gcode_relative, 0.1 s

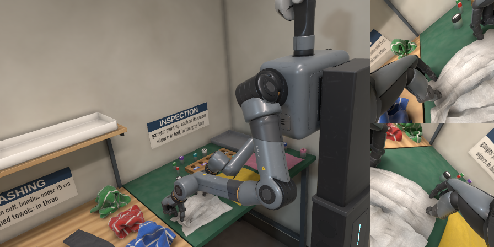R 421 218 17, -1 1 -100, 97 23 0, 9, tips 17 35 124, 26 77 125, 6 44 75, -13 40 67. L 374 398 17, 1 -1 -100, -98 -22 -1, 19, tips 17 -14 124, 24 -56 126, 6 -44 75, -13 -40 66. Base. Camera -469 825 770, 79 -51 -34, -57 -81 -13

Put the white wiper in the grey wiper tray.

T1 G91 G1 X0.0 Y0.0 Z0.0 A0.0 B0.0 C0.0 S5.0
T2 G91 G1 X0.0 Y0.0 Z0.0 A0.0 B0.0 C0.0 S15.4
T2 M100 (index) -0.1 2.0 -0.7
